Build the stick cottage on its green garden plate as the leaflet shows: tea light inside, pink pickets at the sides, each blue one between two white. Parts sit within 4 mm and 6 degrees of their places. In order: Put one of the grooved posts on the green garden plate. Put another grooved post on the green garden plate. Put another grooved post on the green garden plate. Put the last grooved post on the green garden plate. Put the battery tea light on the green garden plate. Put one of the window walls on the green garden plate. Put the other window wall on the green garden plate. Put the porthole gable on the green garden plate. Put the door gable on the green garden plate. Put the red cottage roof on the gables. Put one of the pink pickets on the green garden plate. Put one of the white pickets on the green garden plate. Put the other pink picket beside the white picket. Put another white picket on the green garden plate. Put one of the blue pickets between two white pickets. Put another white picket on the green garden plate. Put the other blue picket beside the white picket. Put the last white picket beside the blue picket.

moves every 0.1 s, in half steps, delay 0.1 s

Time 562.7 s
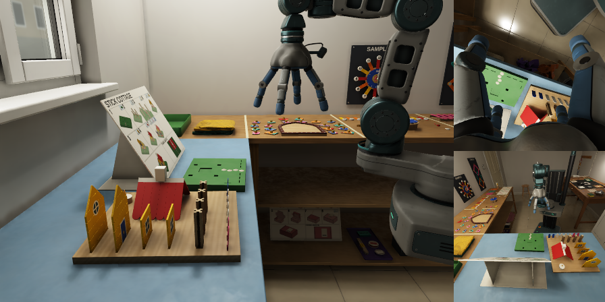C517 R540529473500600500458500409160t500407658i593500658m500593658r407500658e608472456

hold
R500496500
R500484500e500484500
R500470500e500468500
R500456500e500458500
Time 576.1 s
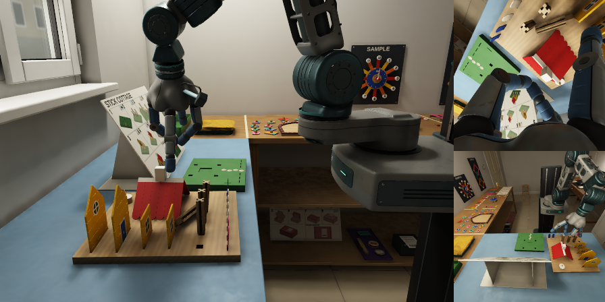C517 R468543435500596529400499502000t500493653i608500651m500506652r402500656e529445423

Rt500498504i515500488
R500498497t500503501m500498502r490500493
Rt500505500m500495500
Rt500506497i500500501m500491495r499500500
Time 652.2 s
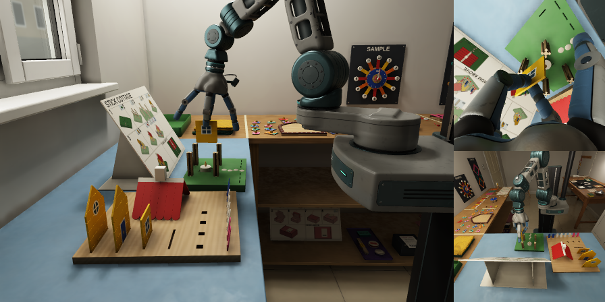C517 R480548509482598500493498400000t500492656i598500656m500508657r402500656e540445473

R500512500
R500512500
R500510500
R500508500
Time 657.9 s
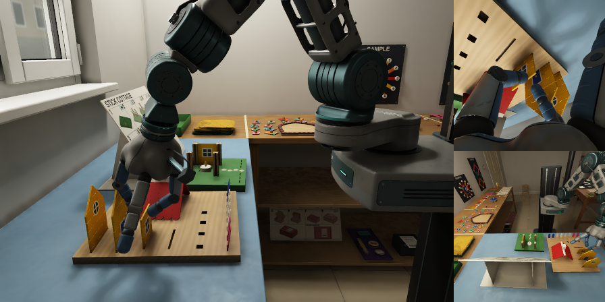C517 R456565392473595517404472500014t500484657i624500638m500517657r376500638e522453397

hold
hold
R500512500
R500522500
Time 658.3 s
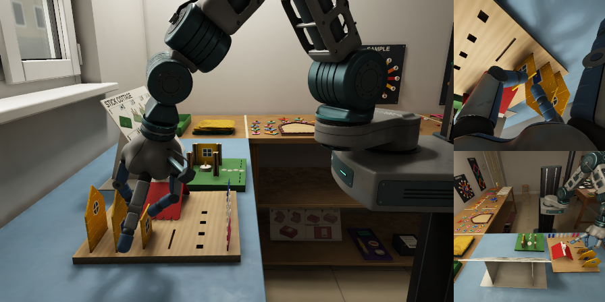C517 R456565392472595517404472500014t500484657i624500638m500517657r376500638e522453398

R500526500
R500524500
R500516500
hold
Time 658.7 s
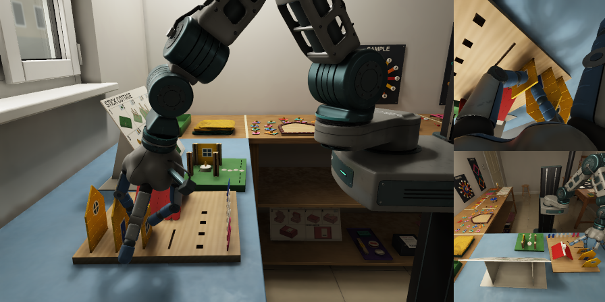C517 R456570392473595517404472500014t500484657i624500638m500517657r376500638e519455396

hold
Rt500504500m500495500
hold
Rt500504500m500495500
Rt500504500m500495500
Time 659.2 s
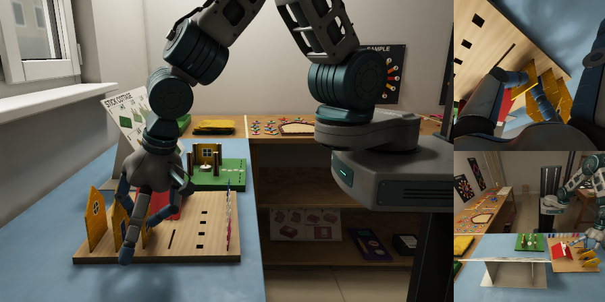C517 R456571392473595517404472500008t500486657i624500638m500514658r376500638e519456396

Rt500504500m500495500
Rt500504500m500495500
Rt500503498m500495497
Rt500509494i498500502m500484489r504500504
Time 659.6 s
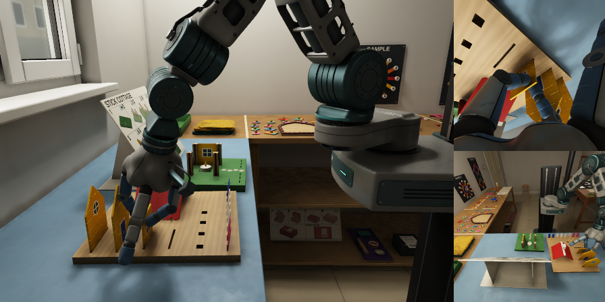C517 R456571392473595517404472500002t500490658i624500638m500510658r376500638e519456396

Rt500516489i494500505m500474481r507500506
Rt500518489i493500506m500472480
R500498500t500516490i493500506r507500505
R499486499i493500505r507500505
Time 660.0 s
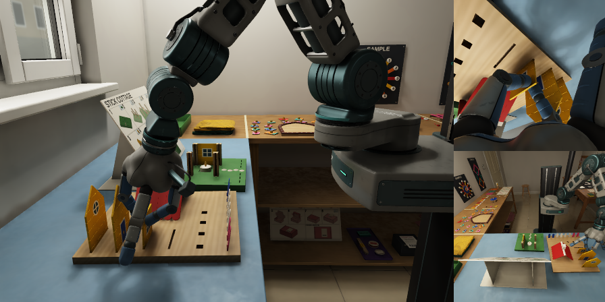C517 R456571392473595517404472500000t500492656i621500641m500508657r380500642e519456396

R501468501500498500500i493500505m500472480r507500505
R509444516501490499500i493500505r507500505
R522430536500482497500i493500505r507500505
R536430556500474497500i493500505r507500504
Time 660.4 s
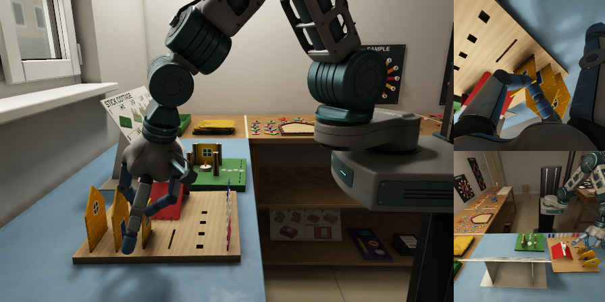C517 R457564393473595517404473496000t500492655i611500648m500509657r389500648e523452399

R545440570501468496500t500514491r507500504
R547450574501464496500i499500501m500472479r507500504
R544458577501462496500i503500498r507500504
R541466577502462494500
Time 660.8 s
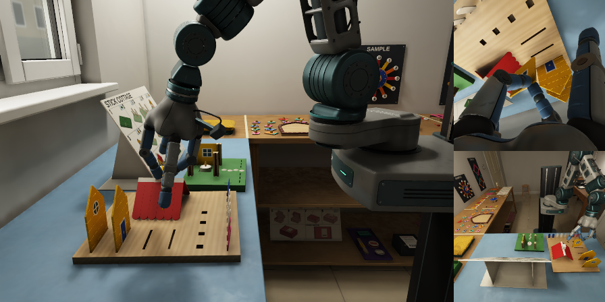C517 R466551406471595510407475475000t500492655i605500653m500509657r397500653e538443413

R539474577502464494500
R536482577502464494500
R533486580502464494500
R529490579504464496500e535504536
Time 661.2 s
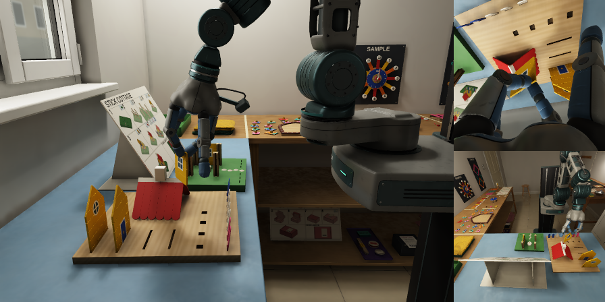C517 R475545422472596504417478449000t500492655i608500651m500508657r402500656e552441426

R525494578503462497500
R520498580503462497500
R516500584503464497500
R512502583504464496500
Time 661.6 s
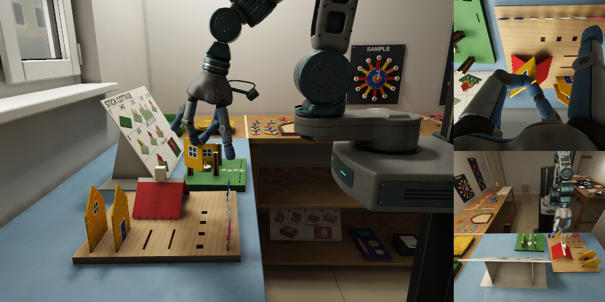C517 R480544439474597498434481428000t500492655i609500651m500508657r402500656e558442434

R509502583504464496500
R506502583503464497500
R502504585504462498500
R499506585504462498500
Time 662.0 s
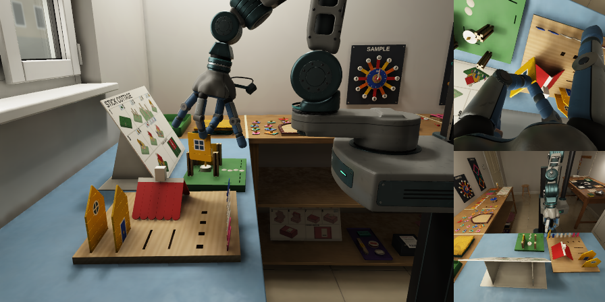C517 R483544455478597494452484414000t500492655i609500651m500508657r402500656e556442444

R498506584504464498500
R496506582504466501500
R497508575504468501500t500513492m500471478
R499508555503476500500
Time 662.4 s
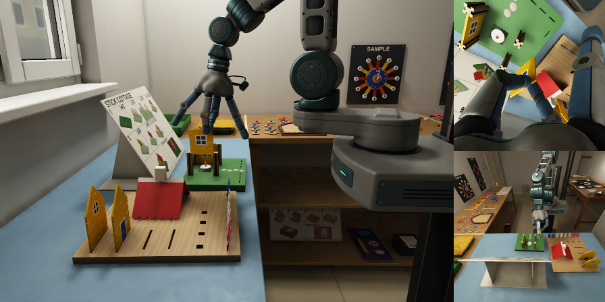C517 R483545475481598491481487403000t500492655i609500651m500508657r402500656e550442456

R501508535503486500500
R500504516501494501500
R500502506
hold
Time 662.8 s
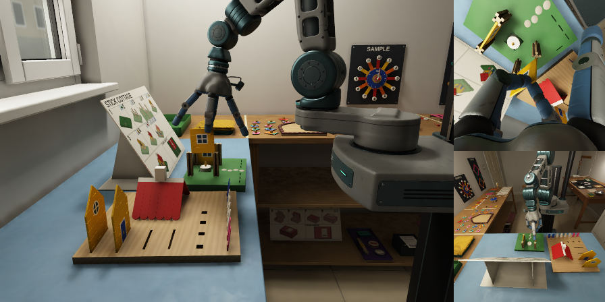C517 R483547484482598490493488401000t500492655i609500651m500508656r402500656e547442463

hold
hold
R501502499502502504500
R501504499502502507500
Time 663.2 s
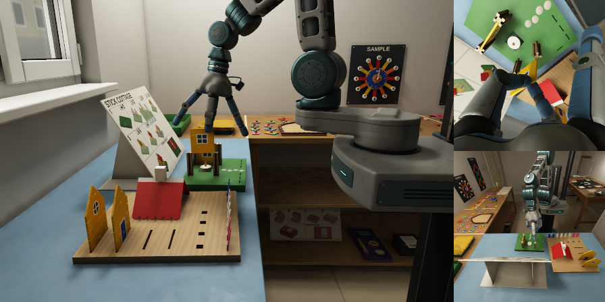C517 R483547484481598490493489401000t500492655i609500651m500508656r402500656e547442463

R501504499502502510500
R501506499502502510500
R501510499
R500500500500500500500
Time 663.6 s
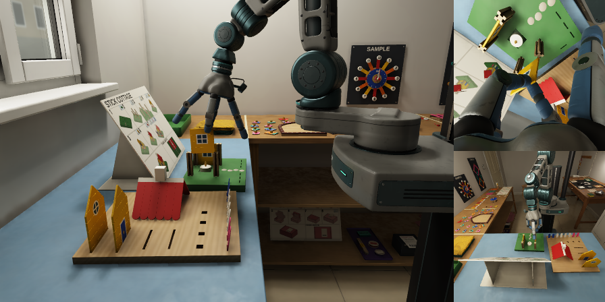C517 R483547484475596492493490401000t500492655i609500651m500508656r402500656e550442461

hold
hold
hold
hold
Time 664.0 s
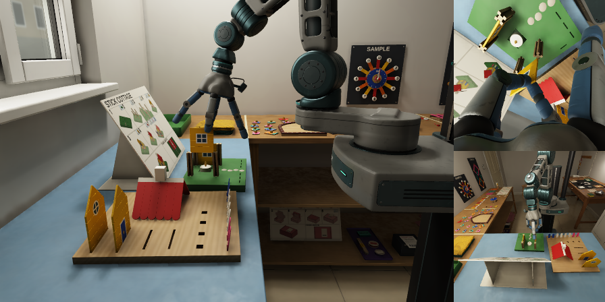C517 R483547484475597492493490401000t500491655i609500651m500508656r402500656e550442461

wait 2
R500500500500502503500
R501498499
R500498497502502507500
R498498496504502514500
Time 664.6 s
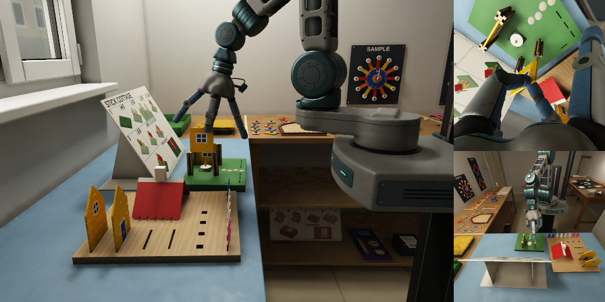C517 R483546484474596492492490401000t500491655i609500651m500508656r402500656e551442461

R499502499505500512500
R500508500
R500512500
R500512500
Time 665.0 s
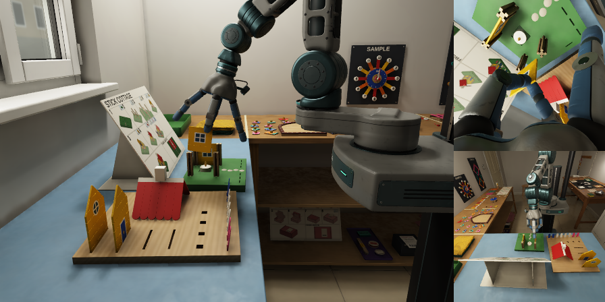C517 R483547483467594495492492401000t500491655i609500651m500508656r402500656e553442459

R500510500
R499512501
R497512500
R500498500
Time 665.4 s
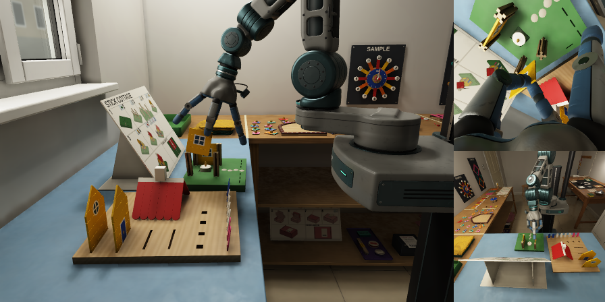C517 R483549483467594495493492401000t500491655i609500651m500508656r402500656e552442461

R497496500
R497500500
hold
hold
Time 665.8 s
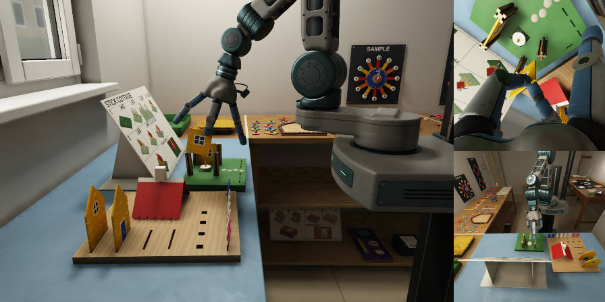C517 R483549483467594495493492401000t500491655i609500651m500508656r402500656e552442460

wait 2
R497506500
R497510500
R497514500
R497514500
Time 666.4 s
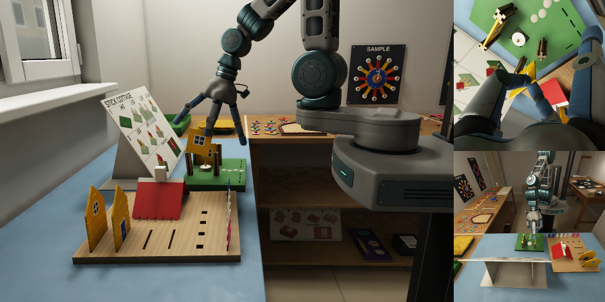C517 R483550483468594495493492401000t500491655i609500651m500508656r402500656e551442461

hold
hold
hold
hold
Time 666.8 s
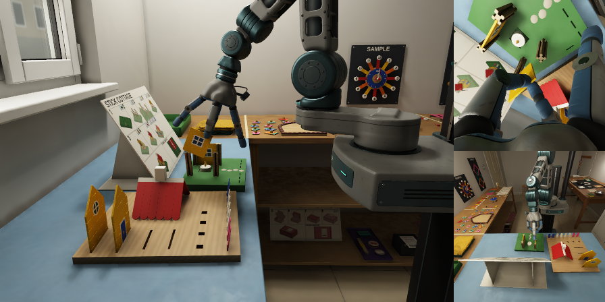C517 R482551483467594495493492401000t500491655i609500651m500507656r402500656e551442461

hold
hold
R497508500
R497516500
R497528500
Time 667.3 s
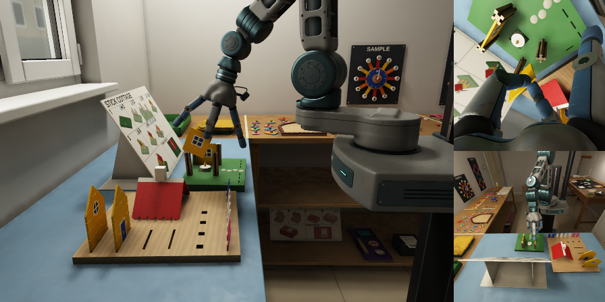C517 R482552483467594495492492401000t500491655i609500651m500507656r402500656e550442462

R494540500
R493546502
R493546502
R494540500500500500500
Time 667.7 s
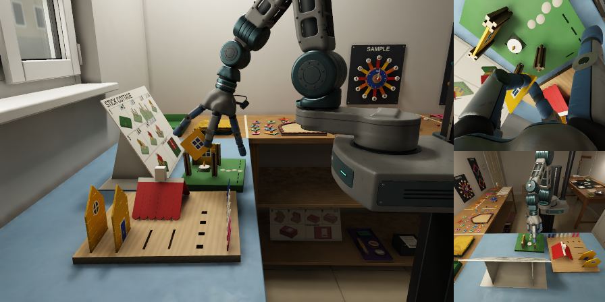C517 R482559483468595494492492401000t500491656i609500651m500507656r402500656e544443465

R494536500
R494528500
R494516500t500511494m500479486
R497506500t500504498m500493496
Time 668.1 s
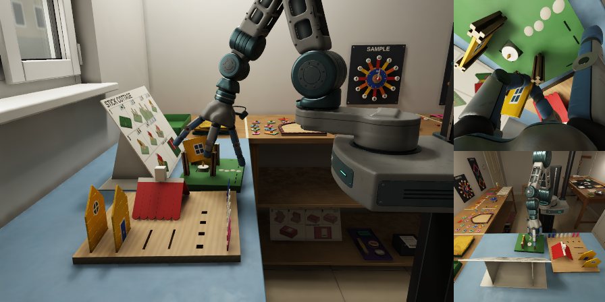C517 R482566484468595494492491401000t500491656i609500651m500507656r402500656e537445470

Rt500499500m500501500
Rt500497500m500503500
hold
hold
